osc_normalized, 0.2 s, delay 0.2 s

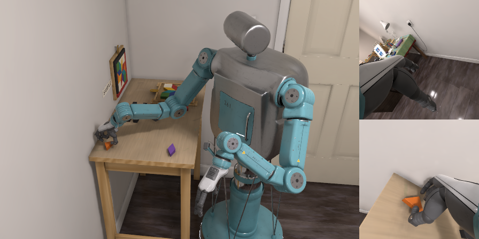R 532 -451 19, 0 0 -100, 47 -88 0, 25, tips 16 19 107, 17 75 107, 6 43 74. L 507 242 148, 0 0 -100, -95 -31 0, 96, tips 15 12 123, 21 -106 124, 4 -106 125. Base. Camera 1147 914 1052, -52 -67 -53, -79 62 0

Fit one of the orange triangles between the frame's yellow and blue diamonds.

[0.002, -0.002, -0.012, 0.000, 0.000, 0.000, 0.69, 0.001, 0.011, -0.002, 0.000, -0.015, 0.001, 0.000, 0.000, 0.000, 0.000, 0.000, 0.000, 0.000, 0.000, 0.000, -1.00, 0.000, 0.000, 0.000, 0.000, 0.000, 0.000, 0.000, 0.000, 0.000, 0.000, 0.000, 0.000]
